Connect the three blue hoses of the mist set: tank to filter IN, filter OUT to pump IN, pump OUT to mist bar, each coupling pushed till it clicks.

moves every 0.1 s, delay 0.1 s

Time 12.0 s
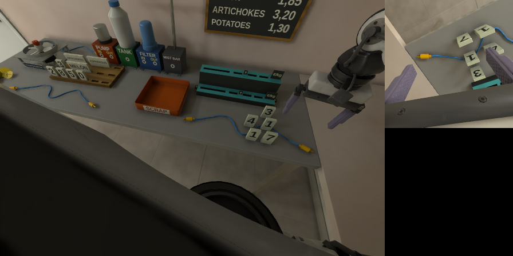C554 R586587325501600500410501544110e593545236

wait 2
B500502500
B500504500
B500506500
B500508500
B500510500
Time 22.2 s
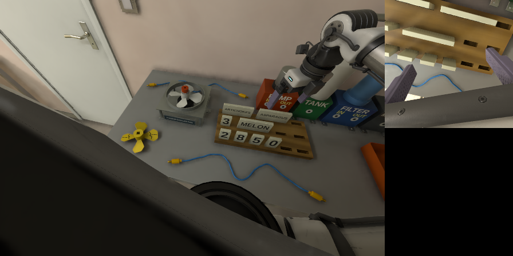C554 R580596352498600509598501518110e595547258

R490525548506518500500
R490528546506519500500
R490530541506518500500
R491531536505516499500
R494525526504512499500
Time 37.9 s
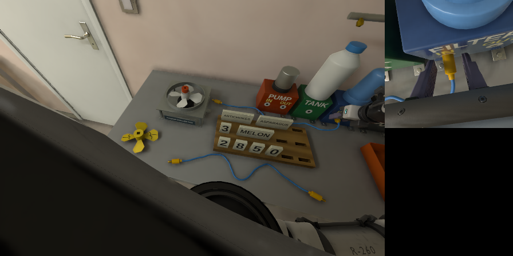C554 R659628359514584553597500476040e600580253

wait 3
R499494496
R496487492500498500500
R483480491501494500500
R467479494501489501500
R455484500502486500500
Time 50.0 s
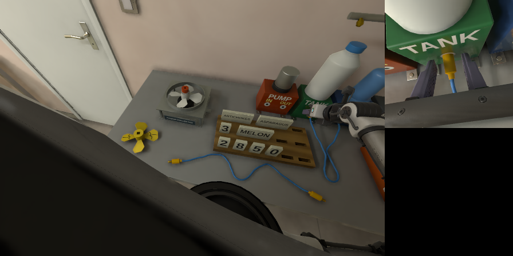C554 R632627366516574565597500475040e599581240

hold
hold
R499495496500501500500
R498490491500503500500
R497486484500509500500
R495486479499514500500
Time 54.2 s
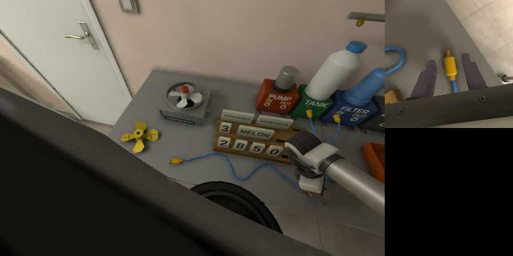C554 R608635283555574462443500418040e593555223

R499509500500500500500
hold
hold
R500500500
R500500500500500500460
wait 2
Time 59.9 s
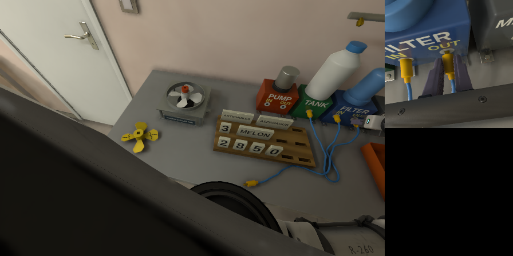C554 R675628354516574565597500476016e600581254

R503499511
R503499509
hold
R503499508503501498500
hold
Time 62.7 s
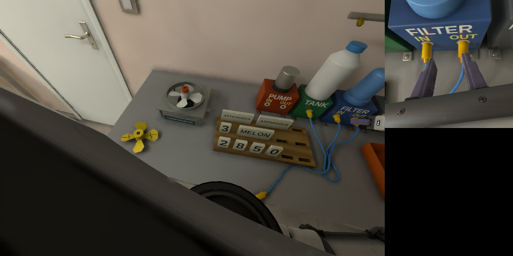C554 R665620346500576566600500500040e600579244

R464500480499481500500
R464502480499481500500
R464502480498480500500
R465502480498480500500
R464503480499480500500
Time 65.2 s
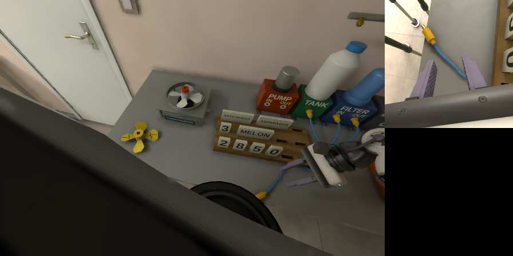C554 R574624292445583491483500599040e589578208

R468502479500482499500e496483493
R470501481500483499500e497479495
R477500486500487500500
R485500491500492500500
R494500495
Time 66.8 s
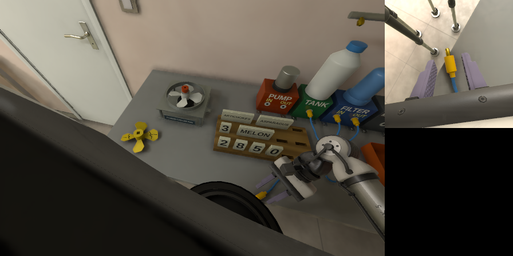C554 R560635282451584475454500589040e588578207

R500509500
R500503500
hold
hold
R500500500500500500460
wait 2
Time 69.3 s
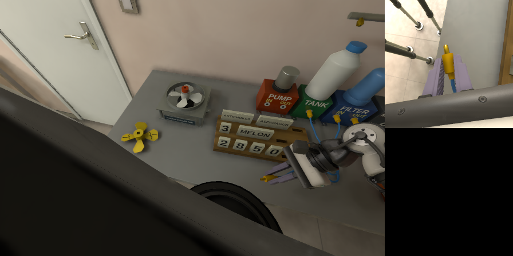C554 R562616293446584496493500600016e586568206

R504495525500520500500
R504496525500519500500
R505497525500519500500
R505498525500520500500e500490502
R505499526500520500500
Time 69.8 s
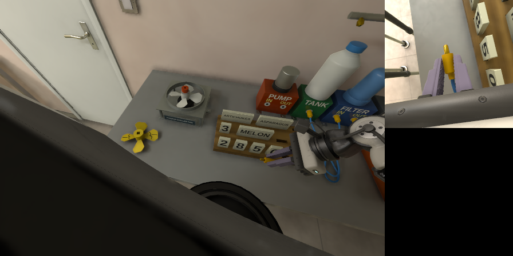C554 R564614306448584515528501596016e587564207

R505498526500520500500
R505498525500520499500
R505498524500520499500
R505498525500520500500
R506498525501520500500
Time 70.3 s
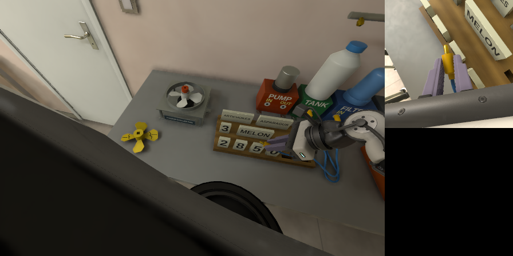C554 R566613320457584532560500580016e588558211

R506498525500520500500
R506498525500520500500
R506498525500519500500
R506498524500519499500
R506498524500520499500e502487515
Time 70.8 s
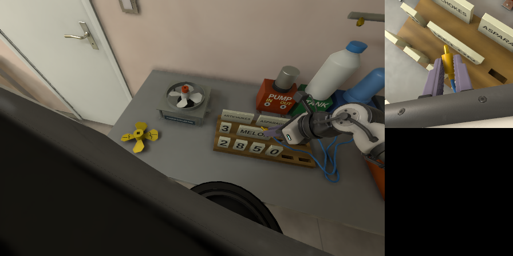C554 R569612333470584546584501554016e588548218

R506498524500520500500e506500515
R506498524500520500500e509507516
R508499524500520500500e507500519
R508500524500520500500e507498520
R510500525500519500500e507498525
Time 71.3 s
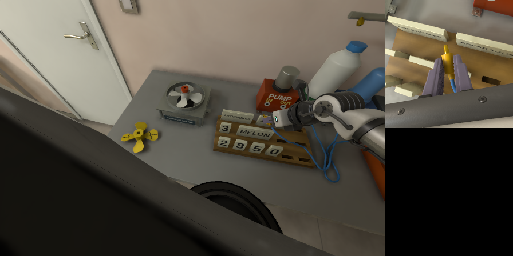C554 R573611346489584553598500521016e592548227

R513501528500519500500e509504529
R521505534500517500500e511510535
R527511539500516500500e510510540
R525521536500514499500e508509538
R519527529500513499500e505508535
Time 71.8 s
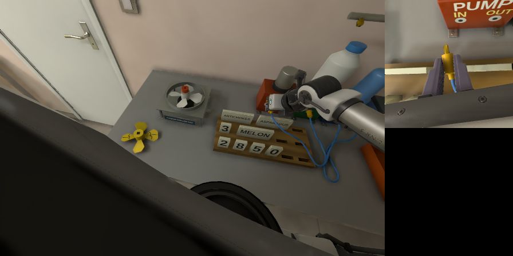C554 R583614363505584554599501490016e596552245

R511526518500510500500
R506522510500507500500
R503518506500504500500
R501516505500503500500
R501510503
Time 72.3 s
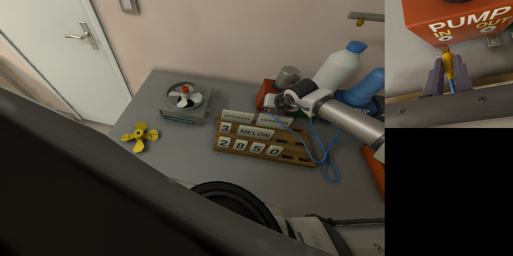C554 R587625371513584553597500476016e598556254

R500504501
hold
hold
hold
hold
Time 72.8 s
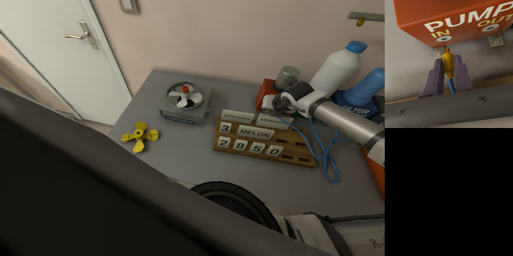C554 R587627371513584553597500475016e598557254

R501496503
R502492506500499500500
R502493507
R502497506
R501500506
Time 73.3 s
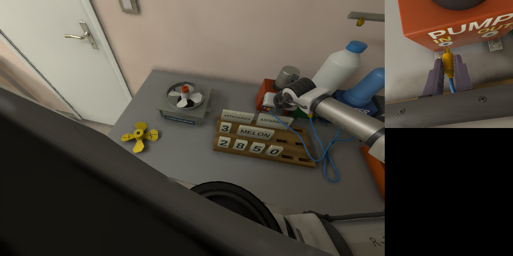C554 R588625373513584553597500476016e598556256

R502500507
hold
hold
hold
R500500501
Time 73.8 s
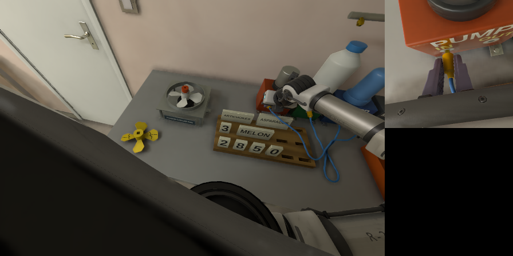C554 R588625375513584553597501476016e598556258

hold
R500501501
R500503501
R501504501
R501506502
R501508502
R501510503
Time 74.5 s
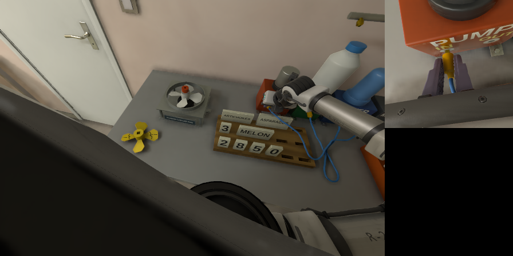C554 R588625376513584553597501476017e598557258

hold
hold
hold
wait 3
R501508503501500499500
R501509503502500499500
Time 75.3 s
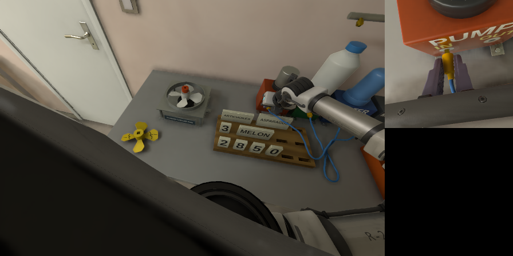C554 R588626376513584553597500476017e598558258

R501510503504501499500
R501509503505501499500
R501508504504500499500
R501507504503500500500
R501506503501500500500
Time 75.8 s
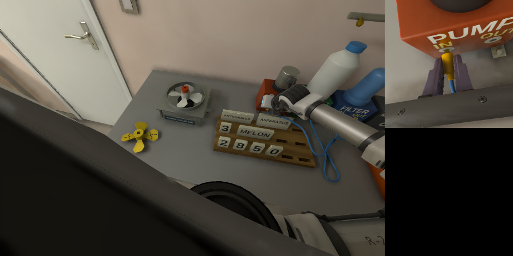C554 R589628376515579560597500476016e599561255

hold
hold
hold
hold
hold
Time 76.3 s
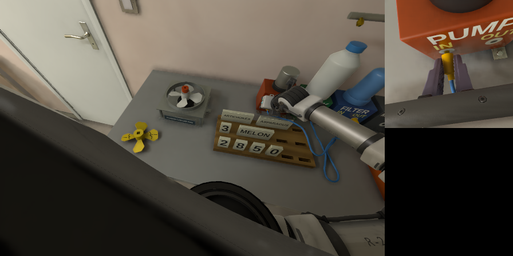C554 R589628377515578561597500476016e599561255

hold
R501504504500500500500
R502504507
R503504509501500500500
R503504511
R503503511
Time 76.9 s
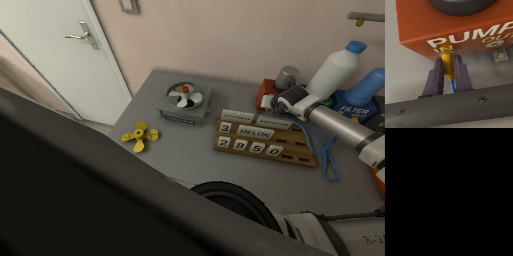C554 R589628378515577562597500476016e599562256

R503502510501500499500
hold
hold
hold
R502501505501500500500
R501500502500500500500
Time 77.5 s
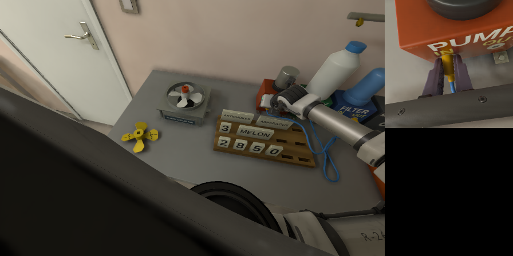C554 R589628379515578561597500475016e599562257

R500500500499500500500
R500500498
R499500498
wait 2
R499500498500500500524
hold
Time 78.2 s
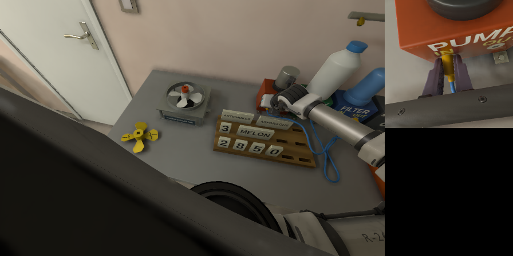C554 R589628378516578561597500476016e599562256

hold
hold
hold
hold
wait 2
R500495498
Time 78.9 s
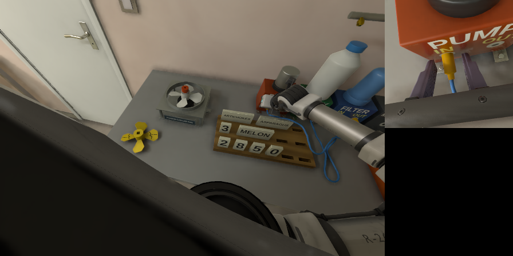C554 R589628378516578560597500476040e599561256

R499488495
R498478490e497483488
R497470486e495477484
R495466481
R494467477
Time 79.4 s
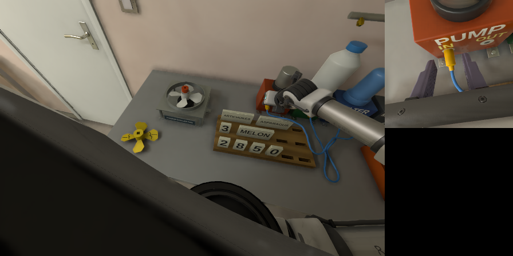C554 R587616372516578561597500476040e597553249

R493469475
R493472476e494491474
R495479482e498502479
R497487489e500507488
R499495495e501506494
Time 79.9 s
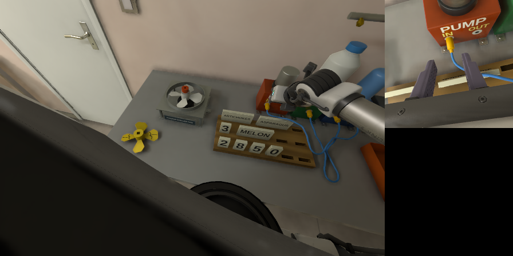C554 R585604361516578560597500475040e595550238

Re500502499
R500500500
hold
hold
B500498500
B501495500
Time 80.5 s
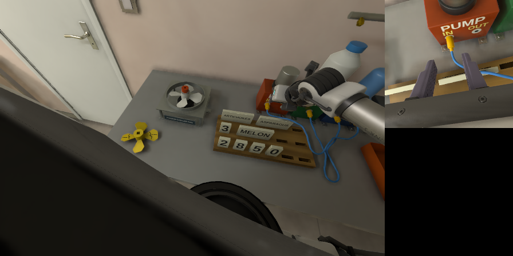C554 R584603361515578560597500476040e595550237

B502492500
B503489500
B504486500
B504482500
B505479500
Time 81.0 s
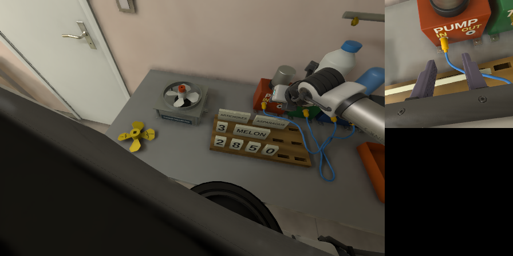C554 R584603361516578560597500476040e596550237

B505476500
B506473500
B507470500
B508468500
B508466500
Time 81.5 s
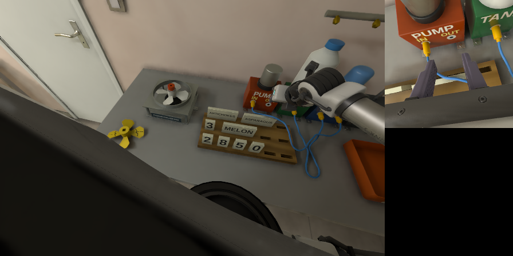C554 R584603361516578560597500476040e597550237

B508463500
B509461500
B510459499
B510458499
B510457500
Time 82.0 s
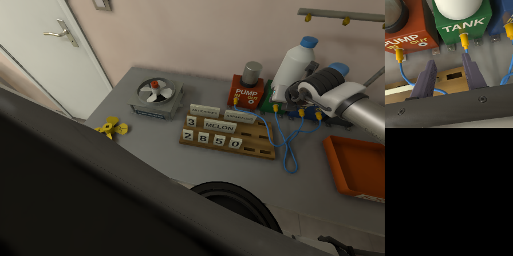C554 R584603361516578560597500476040e597550237

B510455500
B511454500
B511453500
B511453500
B511453500
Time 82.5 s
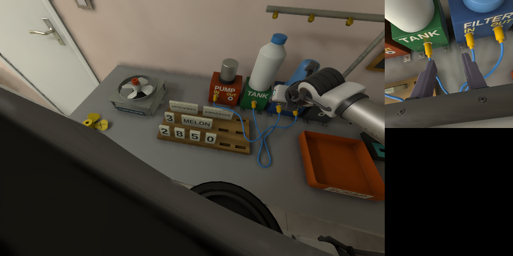C554 R584603361515578560597500476040e597550237

B511453500
B511453500
B511454500
B510455500
B510455500
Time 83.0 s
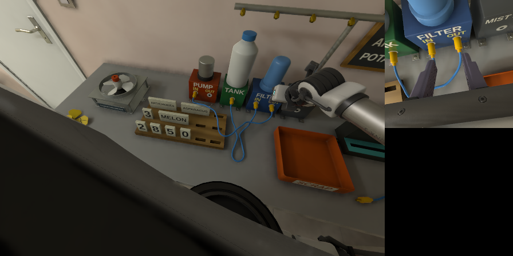C554 R584603361515578560597500476040e597550237

B510456499
B510458499
B509460500
B509461500
B509463500
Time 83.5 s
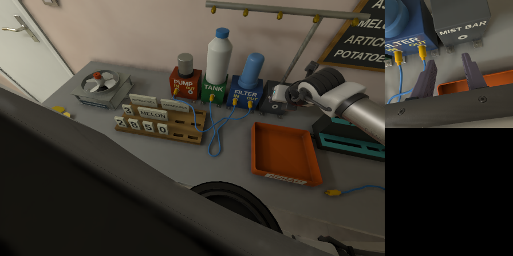C554 R584603361515578560597500476040e597550237

B508466500
B507469500
B507471500
B506473500
B506476500
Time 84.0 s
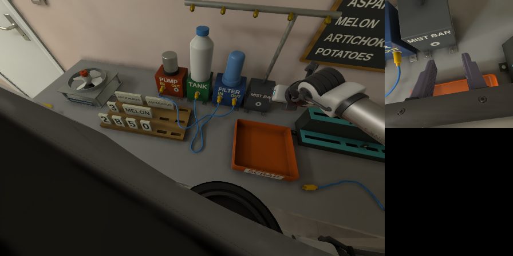C554 R584603361515578560597500476040e596550237

B505480500
B504483500
B503486500
B502489500
B502492500
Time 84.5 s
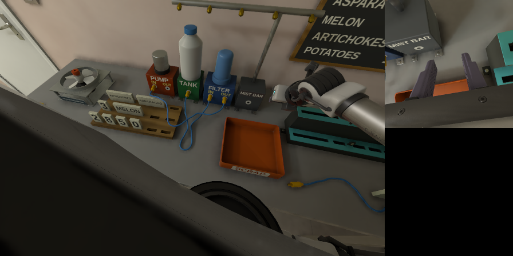C554 R584603361515578560597500476040e595550237

hold
hold
hold
hold
hold
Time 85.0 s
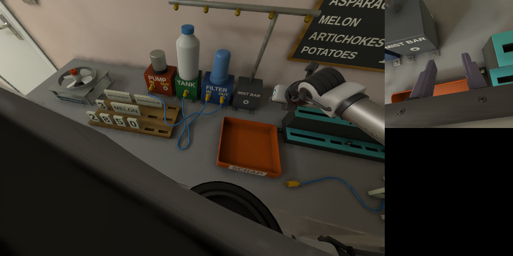C554 R584603361516578560597500476040e595550237

R499494497500501500500
R499486492500503500500
R502476483500508500500e495495485
R507471475500513501500e495499480
R520480469500516501500e493500474
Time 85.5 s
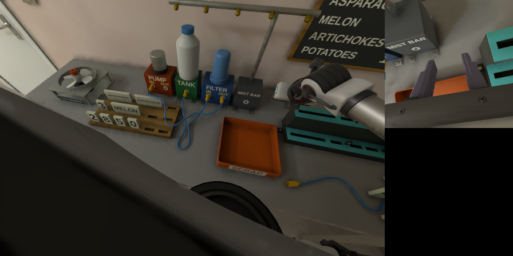C554 R585596356520578559595500468040e593548232

R533493466499517500500
R540504465499517500500
R542509466500517500500
R543512467500518500500
R543512468499518500500
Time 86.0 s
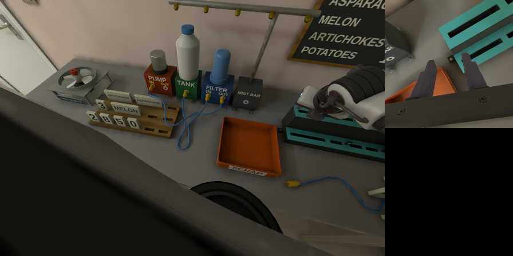C554 R603595338536578550581501441040e588549217

R542512468499517500500
R542511468500517500500
R542511467500518500500
R542512468499518500500
R543512468499518500500
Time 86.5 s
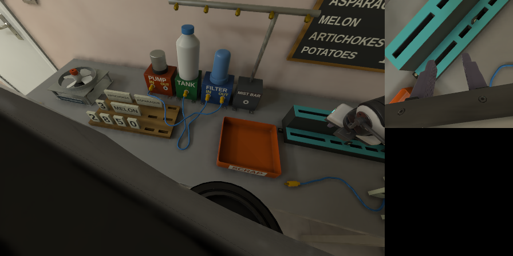C554 R625601321550579536558501418040e585551210

R542512468499517500500
R542511467500517500500e498502496
R542511467500518500500
R542511467500518499500
R541511468499517500500
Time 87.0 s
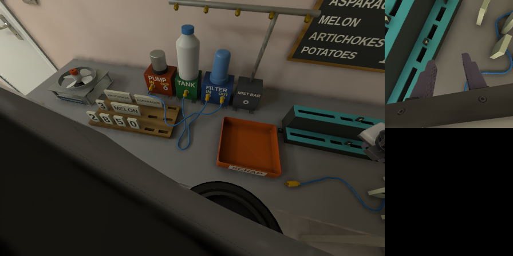C554 R647607304558579518529501404040e585554208

R542511467499517500500
R542511468500517500500
R542511467500518500500
R541511467500518500500
R541511468500517499500
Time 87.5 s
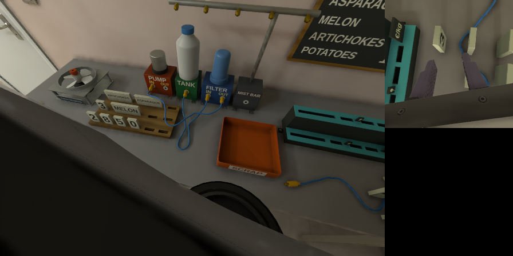C554 R669613287560580499498500400040e588558211

R541511467499517499500
R542511468499518500500
R542510468500518500500
R542511468500517499500
R541510467500517499500
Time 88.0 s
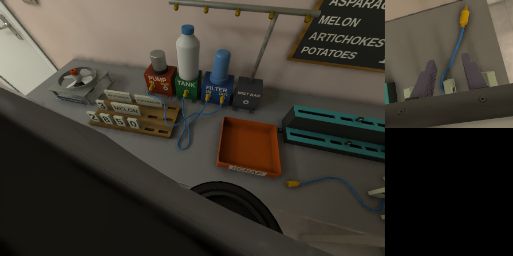C554 R691619270557580480467500406040e593564220

R540510469500517499500
R538508472500515499500
R529506479500511500500
R518504486500508500500
R509502494
